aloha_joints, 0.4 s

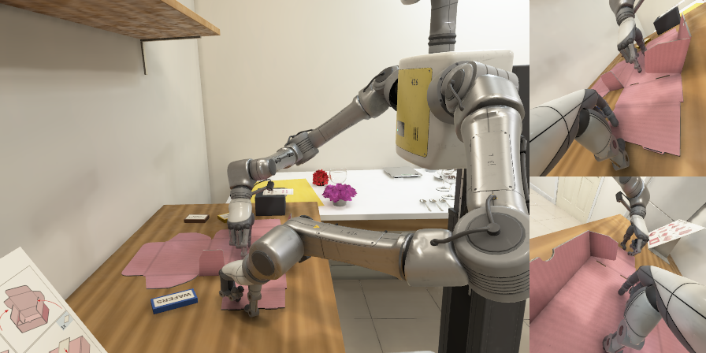R joints 47 31 -60 98 68 -57 -18, 582 11 17, -3 1 -100, 14 99 1, 54, tips 11 3 133, 16 98 135, 7 47 81, -11 44 72. L joints 20 57 -40 108 66 -39 -13, 587 267 5, 11 -14 -98, -63 76 -17, 13, tips 16 -29 121, 18 -69 121, 7 -47 77, -11 -43 68. Torso joints 795. Base. Camera 526 1009 489, -1 -97 -25, -100 2 -5
[0.356, 0.994, -0.695, 1.892, 1.146, -0.676, -0.220, 0.13, 0.016, -0.029, 0.121, 0.018, -0.069, 0.121, 0.007, -0.047, 0.077, -0.011, -0.043, 0.068, 0.826, 0.541, -1.041, 1.709, 1.193, -1.000, -0.308, 0.52, 0.011, 0.003, 0.133, 0.016, 0.098, 0.135, 0.007, 0.047, 0.081, -0.011, 0.044, 0.072, 0.795, 0.000, 0.000, 0.000]

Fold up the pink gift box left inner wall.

[0.352, 0.981, -0.692, 1.909, 1.102, -0.688, -0.176, 0.21, 0.015, -0.023, 0.123, 0.017, -0.077, 0.124, 0.007, -0.047, 0.080, -0.011, -0.043, 0.071, 0.814, 0.539, -1.042, 1.692, 1.206, -0.984, -0.339, 0.49, 0.011, 0.005, 0.134, 0.016, 0.098, 0.135, 0.007, 0.047, 0.081, -0.011, 0.044, 0.072, 0.794, 0.000, 0.000, 0.000]
